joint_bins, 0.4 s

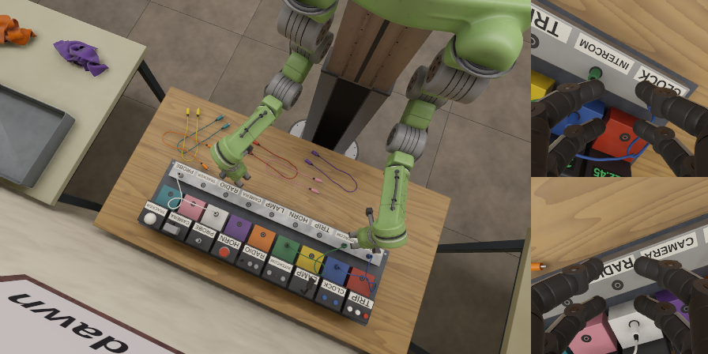R joints 12 -25 69 69 61 -149 -21, 440 -272 165, 0 0 -100, 34 94 0, 23, tips 18 -20 147, 18 20 147, -18 20 146, -18 -20 147. L joints 3 -23 73 59 50 -136 -15, 478 227 160, 4 3 -100, -46 89 1, 24, tips 18 20 147, 18 -20 147, -18 -20 147, -18 20 146. Torso joints 792. Base. Camera 654 -60 1237, -23 -10 -97, -40 92 0

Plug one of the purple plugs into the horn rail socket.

128 128 128 128 128 128 128 47 128 128 128 128 128 128 128 128 128 128 128 128 112 96 175 89 175 107 203 47 128 128 128 128 128 128 128 128 128 128 128 128 128 128 128 128
